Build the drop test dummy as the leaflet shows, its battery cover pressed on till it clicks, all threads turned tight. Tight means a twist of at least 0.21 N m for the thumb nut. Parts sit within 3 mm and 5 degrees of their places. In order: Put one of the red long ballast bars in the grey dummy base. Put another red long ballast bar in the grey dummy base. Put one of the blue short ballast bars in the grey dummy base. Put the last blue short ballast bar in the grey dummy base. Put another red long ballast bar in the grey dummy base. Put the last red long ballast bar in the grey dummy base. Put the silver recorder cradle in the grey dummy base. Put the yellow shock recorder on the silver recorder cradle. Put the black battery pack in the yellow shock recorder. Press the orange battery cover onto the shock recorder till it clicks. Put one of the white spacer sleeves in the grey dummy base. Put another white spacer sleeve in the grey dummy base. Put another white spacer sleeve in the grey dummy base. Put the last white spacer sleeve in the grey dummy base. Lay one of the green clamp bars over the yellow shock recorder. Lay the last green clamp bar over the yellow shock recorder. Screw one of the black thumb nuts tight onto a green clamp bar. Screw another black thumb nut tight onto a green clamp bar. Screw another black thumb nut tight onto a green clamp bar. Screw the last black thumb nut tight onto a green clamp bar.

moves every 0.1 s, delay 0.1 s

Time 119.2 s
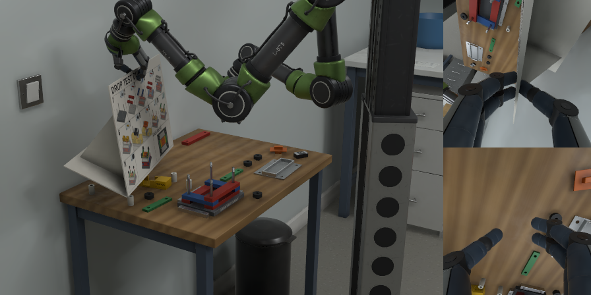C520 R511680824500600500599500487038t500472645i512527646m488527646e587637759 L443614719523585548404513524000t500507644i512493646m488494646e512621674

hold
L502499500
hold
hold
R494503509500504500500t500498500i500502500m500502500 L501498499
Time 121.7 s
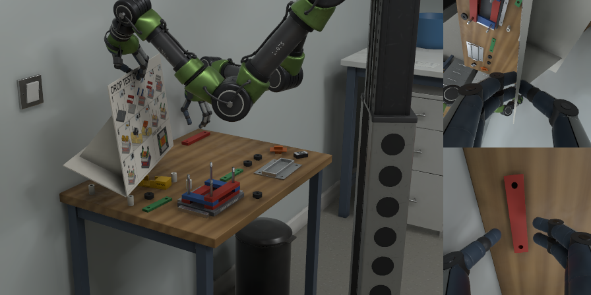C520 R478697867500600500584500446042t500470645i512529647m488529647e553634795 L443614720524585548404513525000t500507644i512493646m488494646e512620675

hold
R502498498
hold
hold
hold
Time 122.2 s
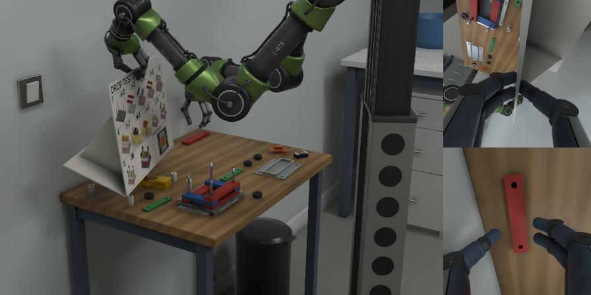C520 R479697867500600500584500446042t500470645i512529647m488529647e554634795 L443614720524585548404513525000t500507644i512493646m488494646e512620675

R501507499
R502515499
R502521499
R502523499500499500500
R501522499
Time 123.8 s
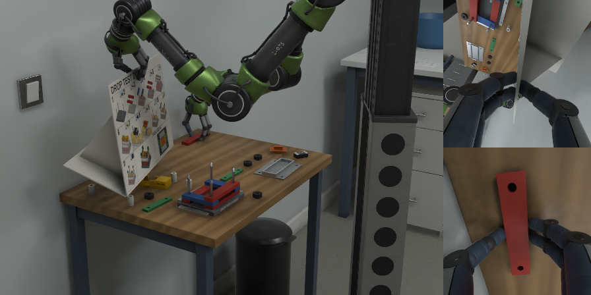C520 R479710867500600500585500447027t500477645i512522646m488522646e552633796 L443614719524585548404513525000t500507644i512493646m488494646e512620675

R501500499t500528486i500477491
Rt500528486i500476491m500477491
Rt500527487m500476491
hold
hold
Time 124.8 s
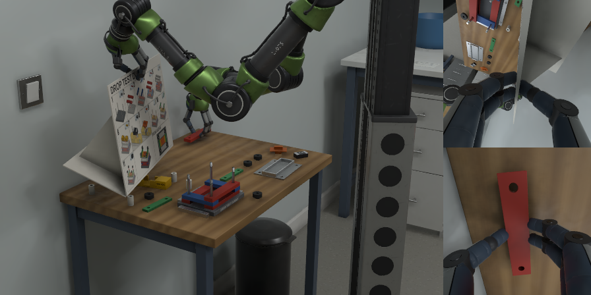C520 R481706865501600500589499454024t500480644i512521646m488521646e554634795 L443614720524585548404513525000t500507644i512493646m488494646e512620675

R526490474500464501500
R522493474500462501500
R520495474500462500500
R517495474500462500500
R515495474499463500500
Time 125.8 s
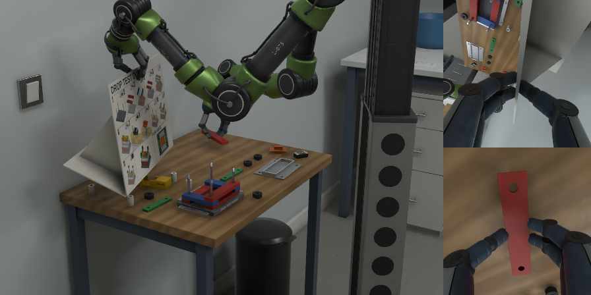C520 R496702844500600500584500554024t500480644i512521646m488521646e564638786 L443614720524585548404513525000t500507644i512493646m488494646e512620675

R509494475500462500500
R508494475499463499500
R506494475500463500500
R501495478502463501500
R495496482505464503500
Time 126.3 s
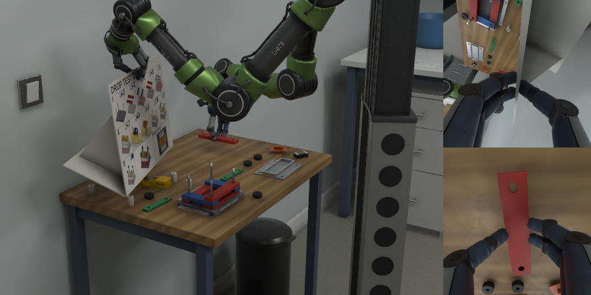C520 R499700835499600501544499590024t500480644i512521646m488521646e564638785 L443614720524585548404513525000t500507644i512493646m488494646e512620675

R487496487509465506500
R481496490512466508500
R479496490513467508500
R479496489513467508500t500526488i500475490m500475490
R480495488513466507500
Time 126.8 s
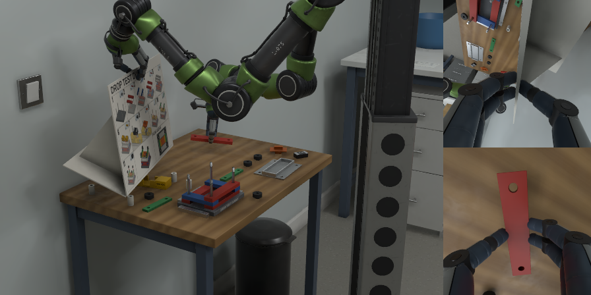C520 R492699830488598513496487599024t500480644i512521646m488521646e563638783 L443614720524585548404513525000t500507644i512493646m488494646e512620675

R481495487513466506500
R483494485513465505500
R484494484513465504500
R486494483512465503500
R487494482512465502500
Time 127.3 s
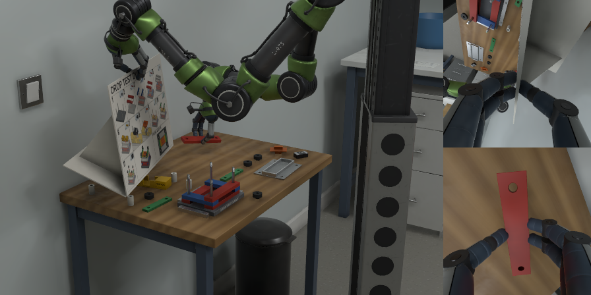C520 R484698825471594520452468581024t500480644i512521646m488521646e564638780 L443614720524585548404513525000t500507644i512493646m488494646e512620675

R489493480512465501500
R491493480511467500500
R495495485508476499500
R498496492
hold
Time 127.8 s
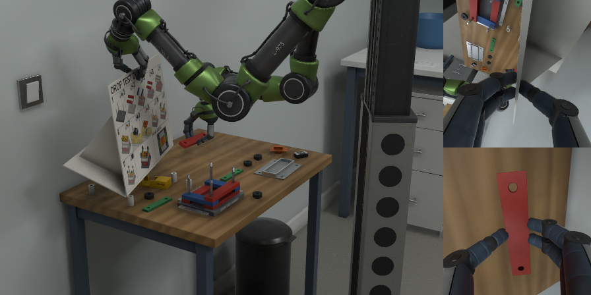C520 R479696818462591519423458547024t500480644i512521646m488521646e565639778 L443614719524585548404513525000t500507644i512493646m488494646e512620675

hold
hold
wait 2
R499496492504489500500
R497494485507477499500
R497493478510468497500
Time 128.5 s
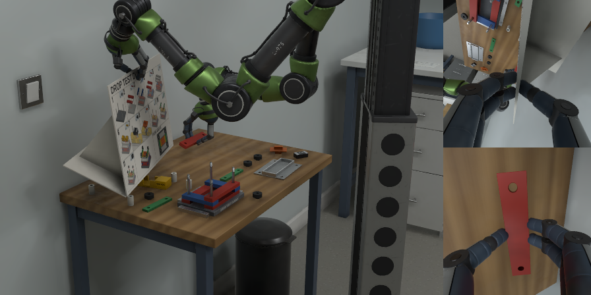C520 R479696817462590518421457543024t500480644i512521646m488520646e565639777 L443614720524585548404513525000t500507644i512493646m488494646e512620675

R498493476510465496500
R500492475510465495500
R502492474510465494500
R504491473510465493500
R505491472509464493500
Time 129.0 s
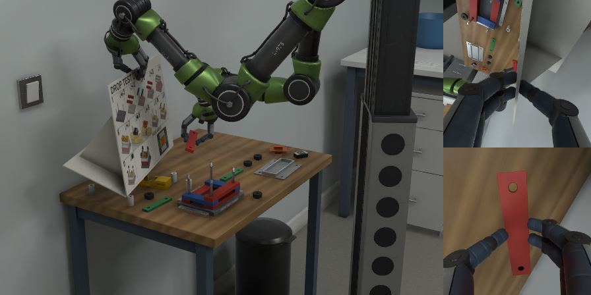C520 R478694808459591512409460496024t500480644i512521646m488520646e567639775 L443614719524585548404513525000t500507644i512493646m488494646e512620675

R507491472508465492500
R508491471508465492500
R511491470508465491500
R512490469508465490500
R515490469507465489500
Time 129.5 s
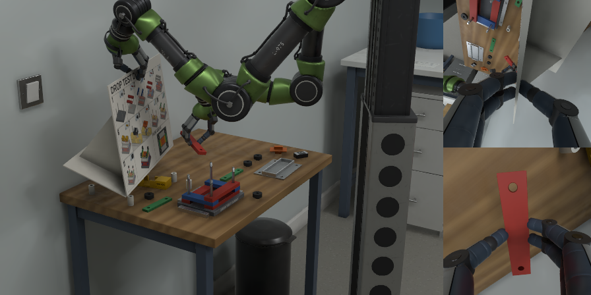C520 R480691796466594504420473446024t500480644i512521646m488521646e571639773 L443614719524585548404513525000t500507644i512493646m488494646e512620675

R516489468507465489500
R518489468506465489500
R520488467505465488500
R522488467504466487500
R522488468503466487500t500526489i500475489m500475489
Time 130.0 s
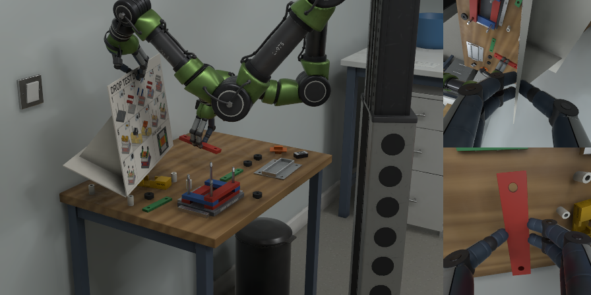C520 R487687783481598499454491412024t500480644i512521646m488521646e575639773 L443614719524585548404513525000t500507644i512493646m488494646e512620675

R520489469503465489500
R516489470502464491500
R509489471501464494500
R502489472501464496500
R496490473500463498500
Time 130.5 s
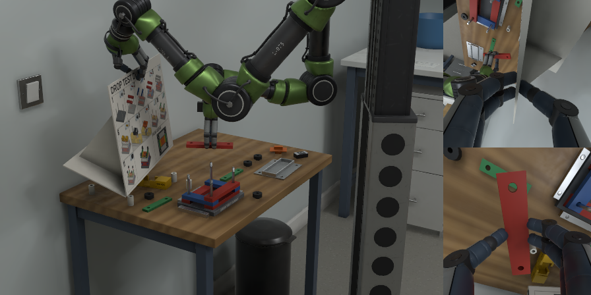C520 R494683770498600499502499400024t500480644i512520646m488520646e579639774 L443614719524585548404513525000t500507644i512493646m488494646e512620675

R493490472500463500500
R491490471500463500500
R490490470500463501500
R489490468499463501500
R487491465499463501500
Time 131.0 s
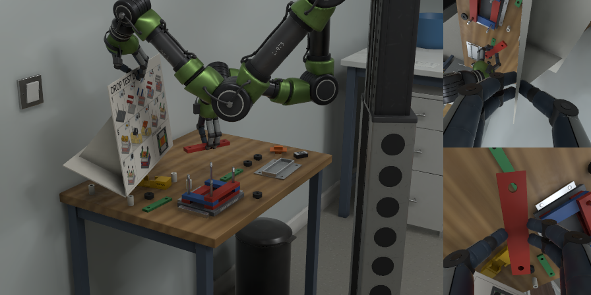C520 R491680758500600499553499415024t500479644i512520646m488520646e580639775 L443614719524585548404513525000t500507644i512493646m488494646e512620675

R484494457499465500500
R481499451500469500500
R483506452500482500500
R487511460499494501500
R493510475499502501500
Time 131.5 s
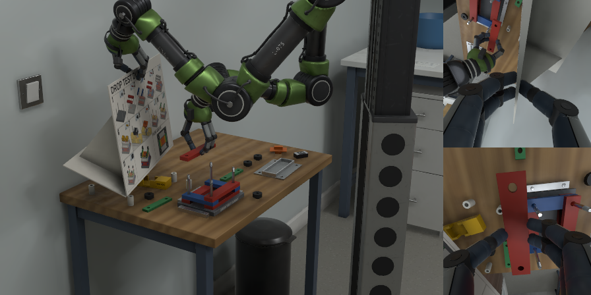C520 R484679741501600499585499448024t500479644i512520646m488520646e573639773 L443614719524585548404513525000t500507644i512493646m488494646e512620675

hold
hold
hold
hold
hold
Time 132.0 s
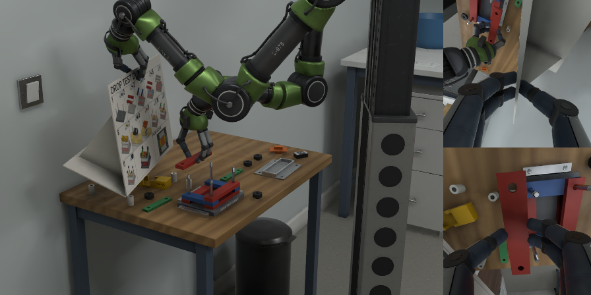C520 R482682734500600499585499447024t500479644i512520646m488520646e570639770 L443614719524585548404513525000t500507644i512493646m488494646e512620675

hold
hold
R501499501
hold
hold
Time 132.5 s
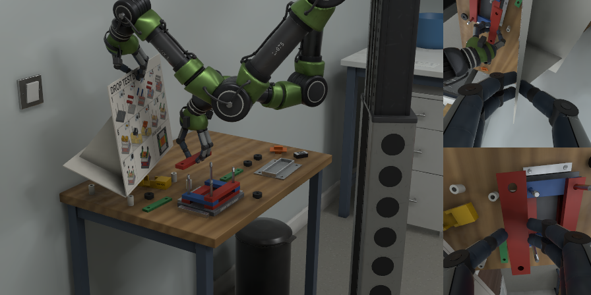C520 R482682734500600499584499446024t500479644i512520646m488520646e570639770 L443614719524584548404513525000t500507644i512493646m488494646e512620675

R501498500
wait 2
R506499492
R512501484499500500500
R515502479499499500500
R514502481
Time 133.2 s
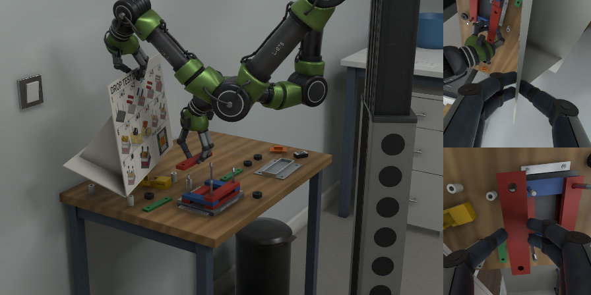C520 R483682732500600498584499446024t500479644i512520646m488520646e570639770 L443614719524584548404513525000t500507644i512493646m488494646e512620675

R510502487
R505503493
R502503498
R501503500
R501503500
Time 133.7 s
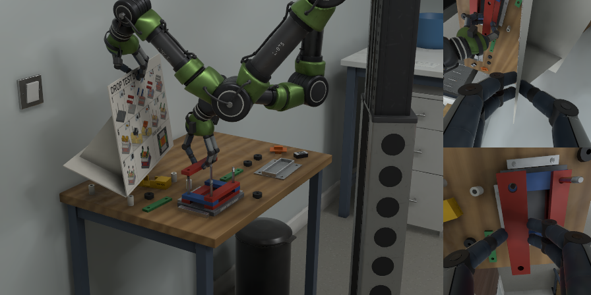C520 R487684727501600498585498447024t500479644i512520646m488520646e570639770 L443614719524584548404513525000t500507644i512493646m488494646e512620675

R502505500
R502511500
R501517500
R501523500
R501524500
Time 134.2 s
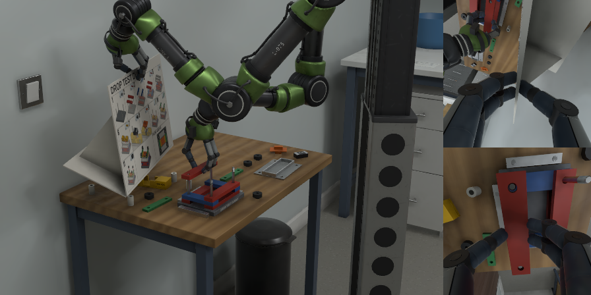C520 R487688727501600498585498447024t500479644i512520646m488520646e571639771 L443614719524585548404513525000t500507644i512493646m488494646e512620675

R501525500
R501524500
R501518500
R501512500t500520492i500481492m500481492
Rt500507498i500493498m500493498
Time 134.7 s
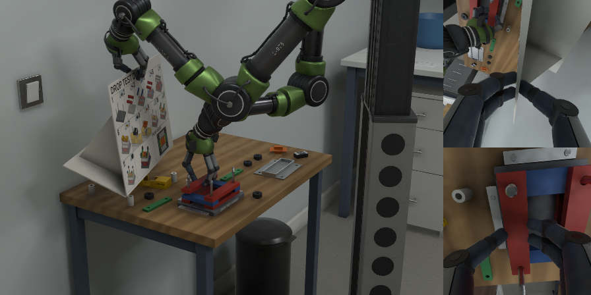C520 R487699727501600498585498447024t500479644i512520646m488520646e571639771 L443614719524585548404513525000t500507644i512493646m488494646e512620675

Rt500499500i500501500m500501500
Rt500498500i500502500m500502500
Rt500497500i500503500m500503500
Rt500497500i500503500m500503500
hold
Rt500498500i500502500m500503500
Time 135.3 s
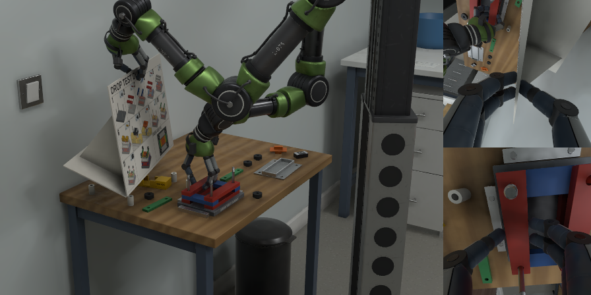C520 R487700727500600498585498447031t500475645i512524646m488524646e571639771 L443614719524584548404513525000t500507644i512493646m488494646e512620675

Rt500498500i500502500
hold
R502498500m500501500
R501492500i500501500 L502499501500501498500
R501485500 L502499502501501497500
R501476501
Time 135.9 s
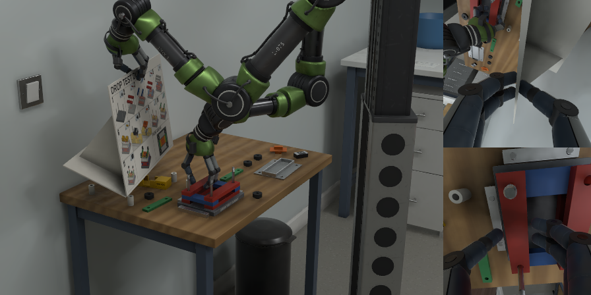C520 R487699727501600498585498447037t500473645i512526646m488527646e571639771 L443614719525584548404514526000t500507644i512493646m488494646e511620675

R501470501 L502498501
R503466503
R504466507500501500500 Lt500475485i500524486
R508471520500502500500
R512478534500504500500
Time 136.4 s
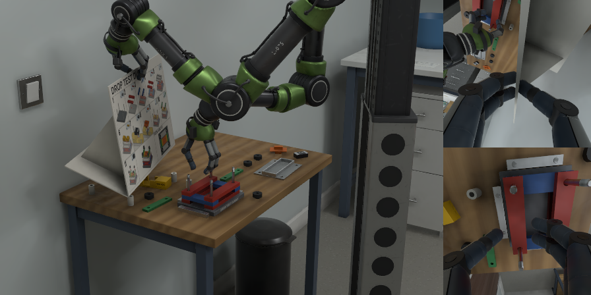C520 R487687729500600497585498447037t500473645i512527646m488527646e572639771 L443614720527583548405516526000t500507644i512493646m488494646e511620675

R515484544500506500500
R517487548501507500500
R517488549501508500500
R517489549501508500500
R517490549501509500500
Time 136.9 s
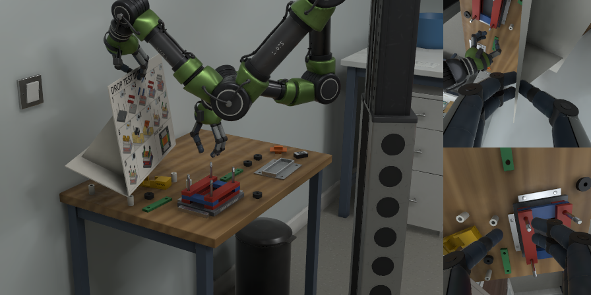C520 R493680747500600497580498439037t500473645i512527646m488527646e581639777 L443614720527583548405516526000t500507644i512493646m488494646e511620675

R517490549501510500500
R518490549501511500500
R518490549501512500500
R518490549501513500500
R518490549501513500500
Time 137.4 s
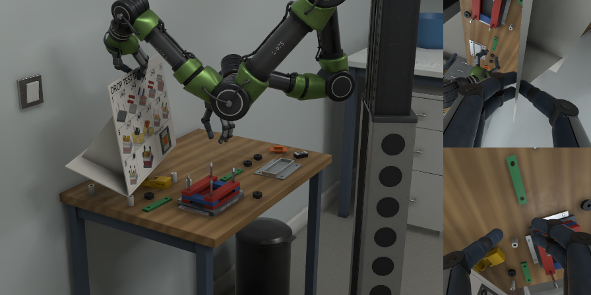C520 R500676767500600497570498428037t500473645i512527646m488527646e593637779 L443614720527583548405516526000t500507644i512493646m488494646e511620675

R518490548501514500500
R519490548501514499500
R518490548501515499500
R519490548501515499500
R519490548501516500500
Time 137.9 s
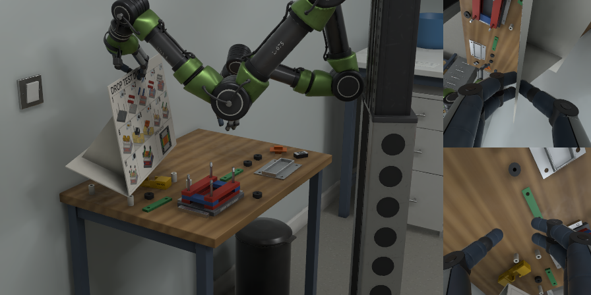C520 R507672788500600498554498416037t500473645i512527646m488527646e600635773 L443614720527583548405516526000t500507644i512493646m488494646e511620675

R519489548501516500500
R519489549501516500500
R519489549502515500500
R519489549502515500500
R519489548502514500500
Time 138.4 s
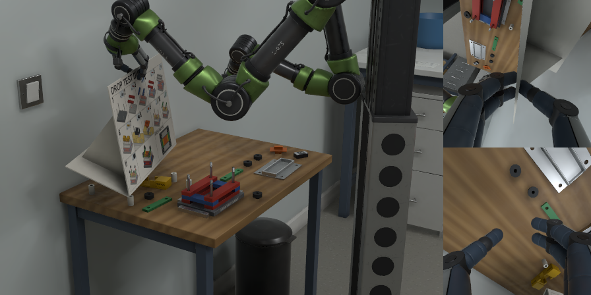C520 R514668808500600498533498406037t500473645i512527646m488527646e600635765 L443614720527583548405516526000t500507644i512493646m488494646e511620675

R519489548501513499500
R519489548501512499500
R520489548501511499500
R520489546501511500500
R519491540501509500500
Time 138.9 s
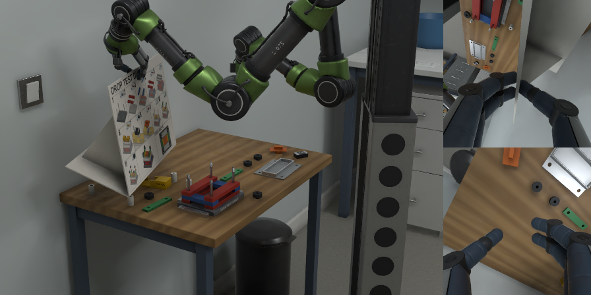C520 R522664828500600499516499401037t500473645i512527646m488527646e590637761 L443614720527583548405516526000t500507644i512493646m488494646e511620675

R515493531501506500500
R510495519
hold
hold
hold
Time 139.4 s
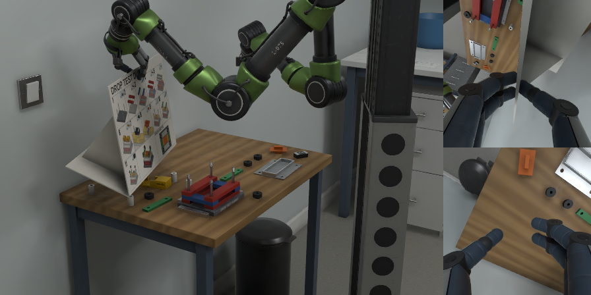C520 R527662838500600499509499400037t500473645i512527646m488527646e584638763 L443614720527583548405516526000t500507644i512493646m488494646e511620675

hold
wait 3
L501499498
hold
hold
hold
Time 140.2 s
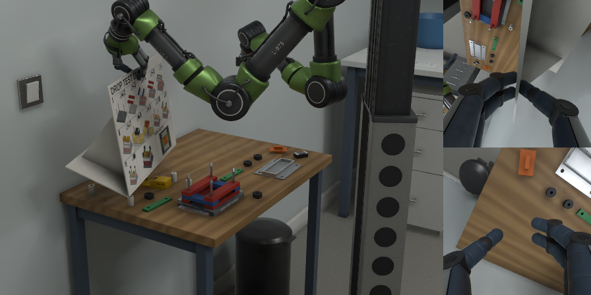C520 R527662838500600499509499400037t500473645i512527646m488527646e584638763 L443614720527583548405516526000t500507644i512493646m488494646e511620675

hold
B500500496
B500500483
B500500464
R502500500 B500501448
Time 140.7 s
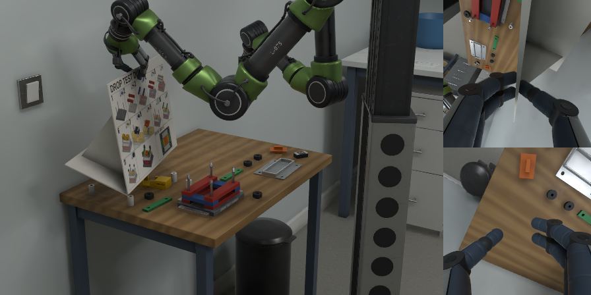C520 R530662840500600500506500400037t500473645i512527646m488527646e585638763 L443615724529583547406516529000t500507644i512493646m488494646e510620676

B500501438
L502498501 B500500435
B501500439
B500500450
L501498498500500500500 B500500466
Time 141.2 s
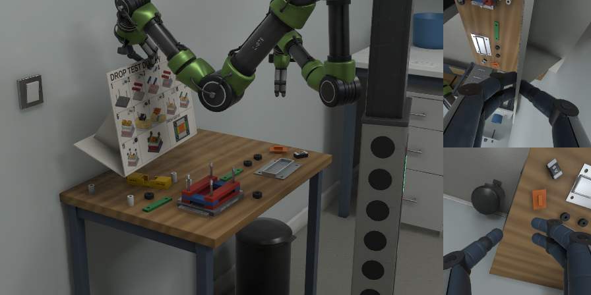C520 R558662850500600499485499401037t500473645i512527646m488527646e594638763 L449614756538583540414516549000t500507644i512493646m488494646e503620694

B500500484
hold
hold
L500499498
hold
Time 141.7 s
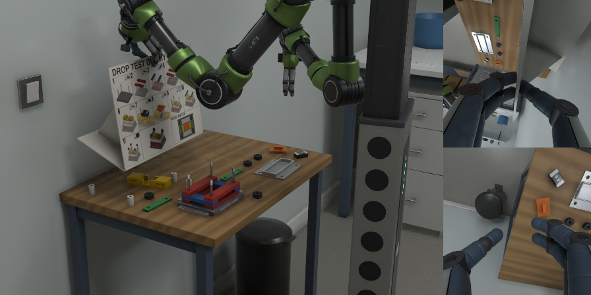C520 R564662851500600500480500402037t500473645i512527646m488527646e597638762 L450614762540583538416516552000t500507644i512493646m488494646e502620699

hold
hold
L509500505
L518502512500501500500
L529505521
